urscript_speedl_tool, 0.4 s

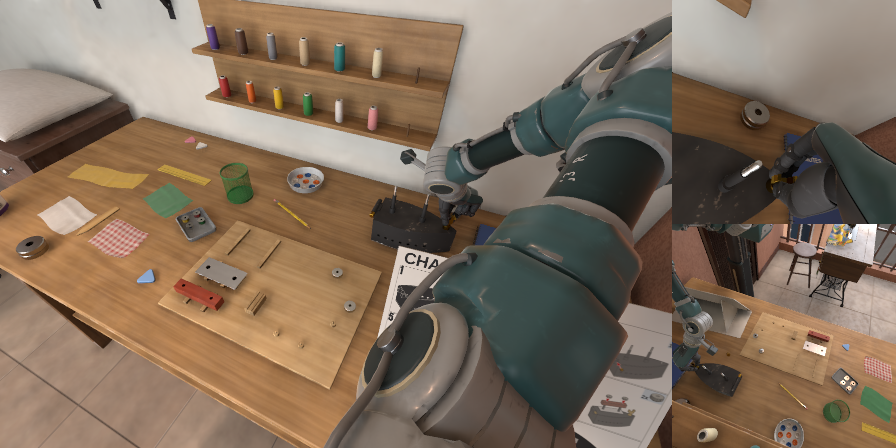R 272 547 567, 1 100 0, 78 0 63, 1, tips 12 38 124, 24 51 125, 7 57 127, -10 42 56, -22 42 51. Base. Head -60 45. Camera 657, 0 71 71, 100 0 0

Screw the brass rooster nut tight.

speedl(in_tool([-0.001, 0.000, -0.001, 0.01, 0.00, 1.19]), a=5)
rq_move(255)
set_thumb([0.003, 0.002, -0.003])
set_index([-0.001, 0.003, 0.002])
set_middle([0.000, -0.002, -0.003])
set_ring([0.000, 0.000, 0.000])
set_little([0.000, 0.000, 0.000])
set_base([0.000, 0.000, 0.000])
set_head([0.00, 0.00])
